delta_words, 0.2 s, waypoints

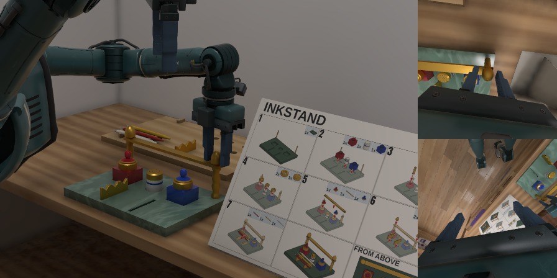R -60 211 1020, 0 100 0, -18 0 98, 110. L 31 500 1374, 0 100 0, 69 0 -73, 38. Base. Camera 613, 1 32 95, 100 -3 0

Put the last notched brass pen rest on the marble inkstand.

L up 2 B500500500
